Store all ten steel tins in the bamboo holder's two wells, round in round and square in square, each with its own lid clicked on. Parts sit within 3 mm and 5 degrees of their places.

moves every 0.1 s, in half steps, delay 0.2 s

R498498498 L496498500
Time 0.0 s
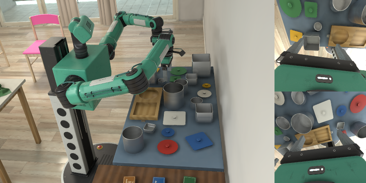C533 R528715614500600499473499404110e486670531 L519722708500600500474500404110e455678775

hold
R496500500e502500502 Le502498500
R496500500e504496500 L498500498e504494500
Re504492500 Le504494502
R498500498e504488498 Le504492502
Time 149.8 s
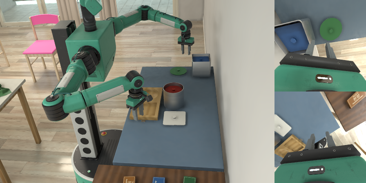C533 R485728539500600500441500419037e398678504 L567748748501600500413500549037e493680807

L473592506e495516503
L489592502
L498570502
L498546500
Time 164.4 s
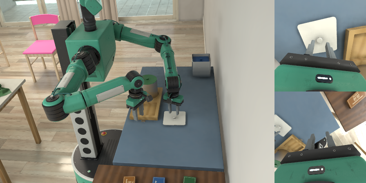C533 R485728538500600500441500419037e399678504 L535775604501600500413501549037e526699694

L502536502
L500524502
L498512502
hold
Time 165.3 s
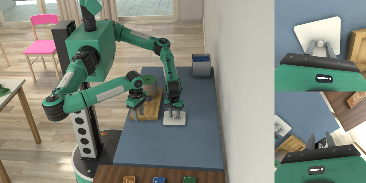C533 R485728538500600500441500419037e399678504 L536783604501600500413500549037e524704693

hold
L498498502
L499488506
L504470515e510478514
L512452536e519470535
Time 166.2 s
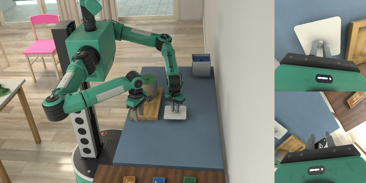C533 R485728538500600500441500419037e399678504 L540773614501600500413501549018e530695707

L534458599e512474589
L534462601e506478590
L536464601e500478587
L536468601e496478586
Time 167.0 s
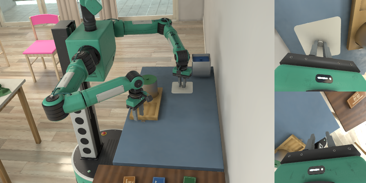C533 R485728538500600500441500419037e398678504 L556756656500600500413501549018e531684748

L536472601e478484571
L536472599
L536474601
L538472601
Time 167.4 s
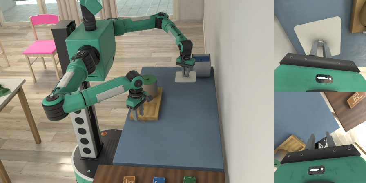C533 R485728539500600500441500419037e398679504 L564750678500600500413500549018e525681765

L536474603e470486558
L536474603e471484552
L538476601e470488548
L538480601e471494544
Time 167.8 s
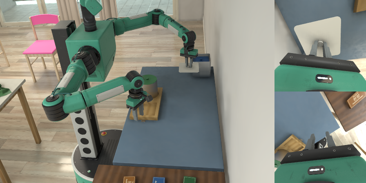C533 R485728538500600500441500419037e398678504 L572745701500600500413500549018e518678779

L538480603e473498538
L538484603e474496534
L536492601e477498529
L531504584e485502518
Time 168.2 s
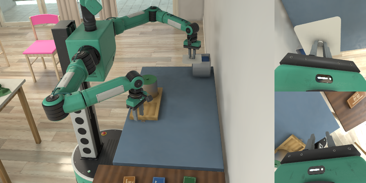C533 R485728538500600500441500419037e398678504 L581740723500600499413500549018e512677788

L521514558
L511514530
L502506511
L498500502
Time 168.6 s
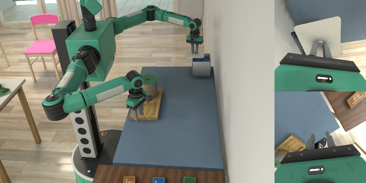C533 R485728539500600500441500419037e398678504 L587742739500600500413500549018e510677791

hold
hold
L498498502500502500500
L500498500
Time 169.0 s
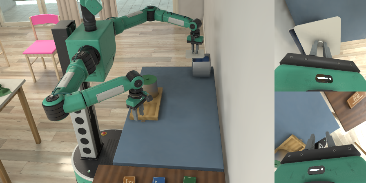C533 R485728539500600500441500419037e398678504 L587743740500600500413500549018e509678791

L510500500
L524500502
L540504503
L550508502500500498500
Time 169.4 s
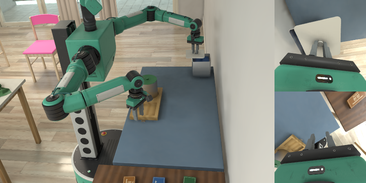C533 R485728539500600500441500419037e398678504 L589743740500600500413500550018e511678789

L540514501
L524518502
L510520502
L502518500
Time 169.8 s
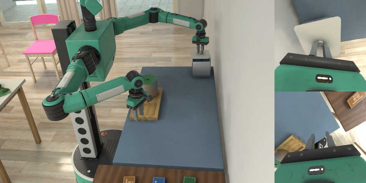C533 R485728538500600500441500419037e398678504 L598746740500600500413500550018e516680783

L498516502
L498516502
L498514502
L498512502
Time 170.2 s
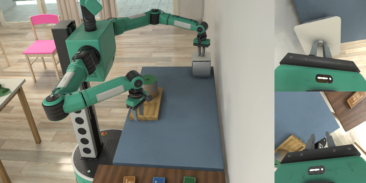C533 R485728539500600500441500419037e398678504 L599750740501600500413501550018e516682782

L498510502
hold
hold
L500522500e503504494
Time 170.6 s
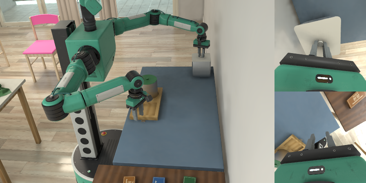C533 R485728538500600500441500419037e398678504 L599751740501600500413500549018e516683782

L500536502
L500544502
L500552502
hold
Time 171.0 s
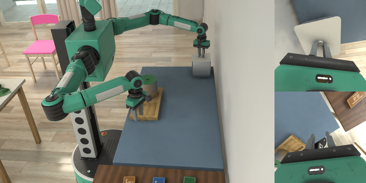C533 R484728538500600500441500419037e399678504 L599752740501600500413501549018e517682781

hold
L498530502
L498506502
L494468497
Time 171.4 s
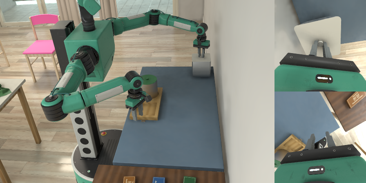C533 R484728538500600500441500419037e399678504 L599752740501600500413501549018e517683781

L487430490e497468508
Re500494500 L468402471e492454511
L449404453
L435416441
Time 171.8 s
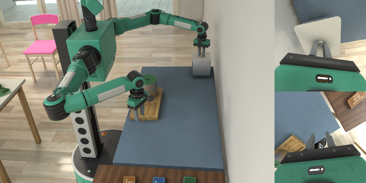C533 R486728539499600500441499419037e398678504 L598744738500600500413500549018e515677784

L434426432
L431440428
L429448428e501476496
L425448427e503476492
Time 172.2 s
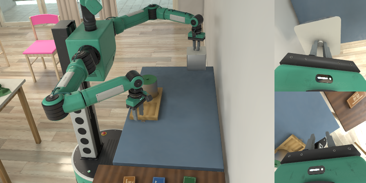C533 R485728539500600500441500419037e398678504 L584729725501600500413500549018e513672786

L423450425e509478485
L424454423500502500500e514480478
L425458425500502500500e516484474
L425458423e517480472
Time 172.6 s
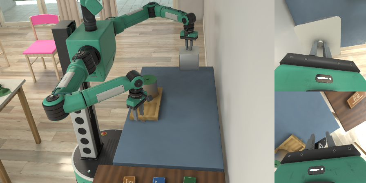C533 R485728539500600500441500419037e398678504 L569720709501600500413500550018e514667784

L423458423e520478465
L423460425e521474461
L423462425e524476451
L424464423e525476447
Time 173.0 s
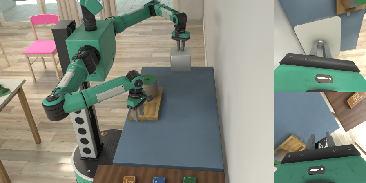C533 R485728539500600500441500419037e398678504 L553713692501600500413500550018e518663777

L422466422e523472445
L423466425e524474437
L423468425500502500500e523472431
L423472425e522472427
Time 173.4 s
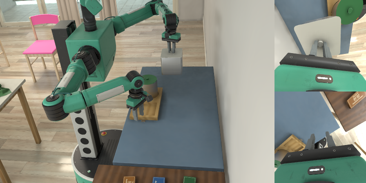C533 R485728538500600500441500419037e398678504 L536707675501600500413500550018e523658765

L423474425e519474422
L421478424e516472415
L421482424500502498500e514476413
L421488424e511480407
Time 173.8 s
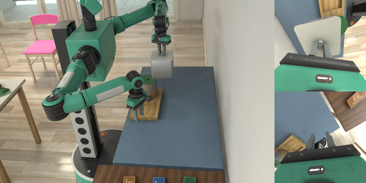C533 R485728538500600500441500419037e398678504 L520703658500600500414500551018e527652748

L423496425e507484406
L425508427e503490405
L430520432e499496407
L440536444e499508419
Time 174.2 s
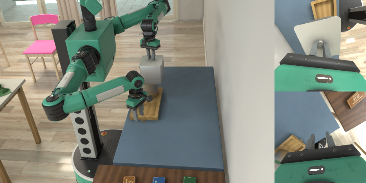C533 R485728538500600500441500419037e398678504 L503703641501600501414501551018e529648727

L454548458e500520435
L472566475e505534456
L486582490500502502500e507542471
L494592499e509552481
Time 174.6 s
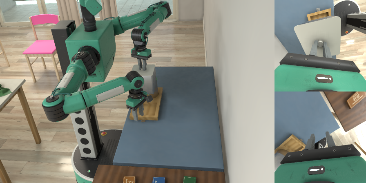C533 R485728538500600500441500419037e399678504 L491713629501600500414501551018e529652712

L497592504500500500500e509554485
L499572504e507544493
L499546504e505530497
L497518504e501514496
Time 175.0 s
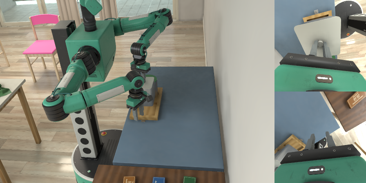C533 R485728538500600500441500419037e399678504 L490735628501600500414501552018e531663709

Le500500500
hold
hold
hold
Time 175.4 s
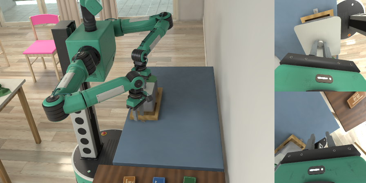C533 R485728538500600500441500419037e399678504 L490740628501600500414501552018e531665709

hold
L503504496500498502500
L508514491500496502500
L505514495
L500510500
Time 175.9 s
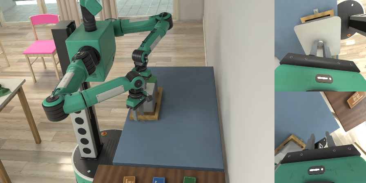C533 R485728538500600500441500419037e399678504 L491742627500600500414500550018e531667708

L497508504
L497506504
L498506502
L498508502
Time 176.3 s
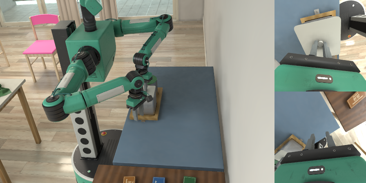C533 R485728538500600500441500419037e399678504 L492746627500600500414500550018e531669708

L498508502
L498504502
L497498504
hold
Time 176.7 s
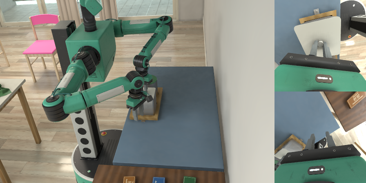C533 R485728538500600500441500419037e399678504 L492749626500600500413500550018e531671707

hold
L498492502
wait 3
L498498502500500500519
hold
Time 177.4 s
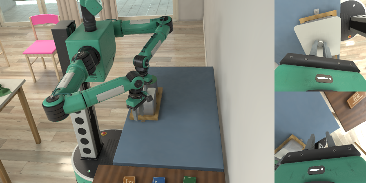C533 R485728538500600500441500419037e399678504 L492749626500600500413500550018e531671707

hold
hold
L499492504
L501474508
L502452514
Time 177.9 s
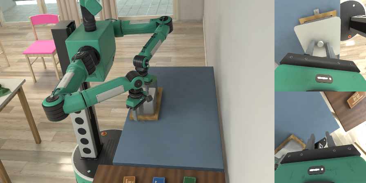C533 R485728538500600500441500419037e399678504 L491749626500600500413500550037e531671707

L503426529
L503410543
L507408554e498446561
L507418556e496452562
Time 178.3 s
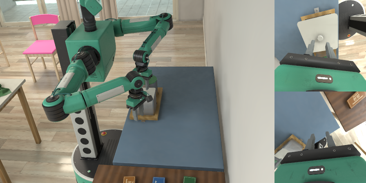C533 R485728538500600500441500419037e399678504 L492736630500600500413500550037e531663715

L505438543e496466550
L503462529e497482532
L502482514e499492516
hold
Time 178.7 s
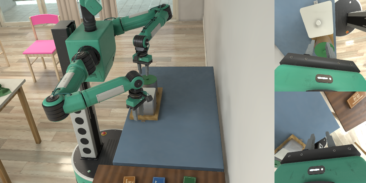C533 R485728539500600500441500419037e399678504 L494721640500600500413500550037e531655726

hold
L498500502
hold
hold
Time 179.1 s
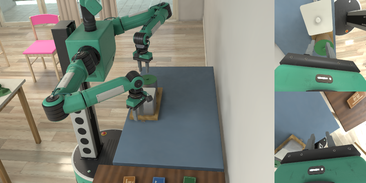C533 R485728538500600500441500419037e399678504 L494720641500600500413500550037e530655726

hold
hold
hold
hold
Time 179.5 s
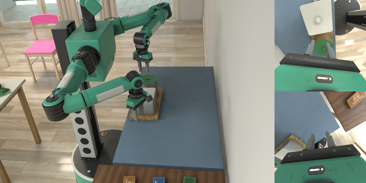C533 R485728538500600500441500419037e399678504 L494720641500600500413500550037e530655726

hold
hold
hold
hold
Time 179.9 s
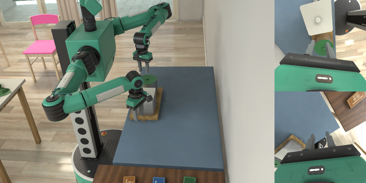C533 R485728538500600500441500419037e399678504 L494720641500600500413500550037e530655726

done
